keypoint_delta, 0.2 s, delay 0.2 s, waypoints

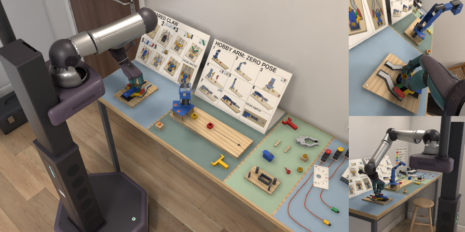R -227 1196 1398, 1 100 0, 77 0 -64, 14, tips 14 31 124, 24 60 125, 6 61 125, -10 43 56, -22 42 51. Base. Camera 1248, -2 72 70, 100 3 0

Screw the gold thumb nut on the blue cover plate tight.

R500500501528500497469500502t503512497i499494498m500495499r501499501l501500501 B500500500
